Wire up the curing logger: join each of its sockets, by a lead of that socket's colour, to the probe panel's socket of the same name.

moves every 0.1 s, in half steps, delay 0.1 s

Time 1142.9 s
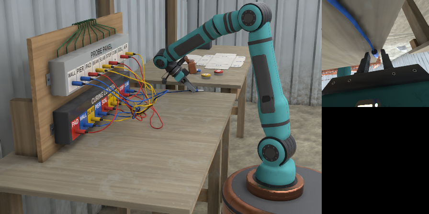C517 R540660825569572499502500600032

hold
hold
hold
R502496498500498500500
R500476494500490500500
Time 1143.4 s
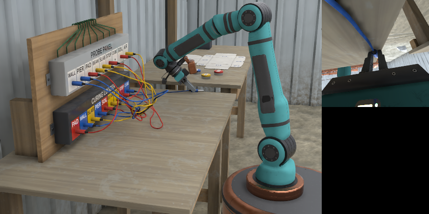C517 R540660825569572499502500600015

R496452488500478502500
R488418470500460502500
R478398449500444504500
R467386428500432504500
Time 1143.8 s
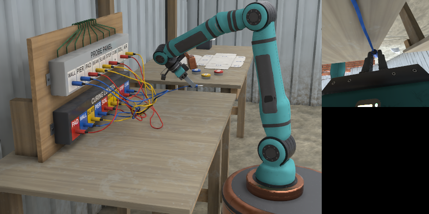C517 R538649821567573513481500598015

R460386413499424504500
R454390404499420504500
R449394398498416504500
R447398395498416503500
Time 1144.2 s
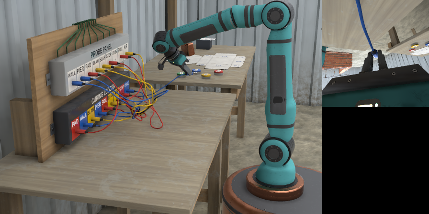C517 R530629805552574542438500578015

R445402389499416502500
R440406386499414501500
R435412382500414500500
R428420378500410500500
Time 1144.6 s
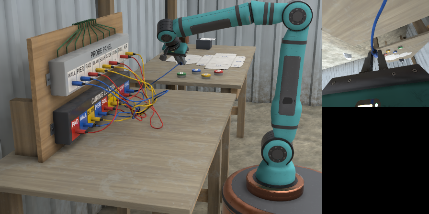C517 R519612785525574562407500536015

R421430374503408501500
R412442371502404501500
R402452370502400502500
R389468372502396502500
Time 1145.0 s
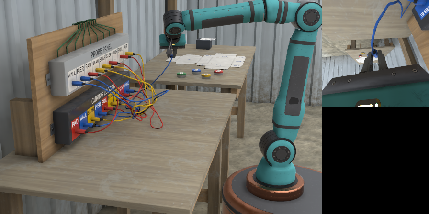C517 R504601762487573567402501479015

R381480375500394502500
R372494380499392504500
R367500390498394503500
R369506410497402503500
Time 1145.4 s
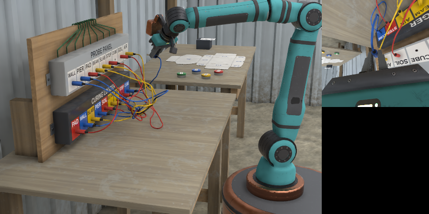C517 R482599741449573546434501425015

R379508433498416504500
R403506462498440504500
R431502484499460503500
R461500499498480501500
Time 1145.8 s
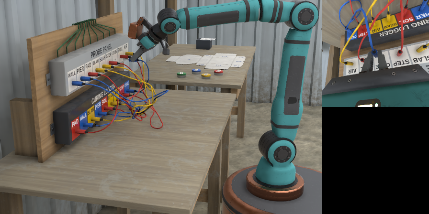C517 R465600732434572522468501405015

R482500503498490501500
hold
hold
hold
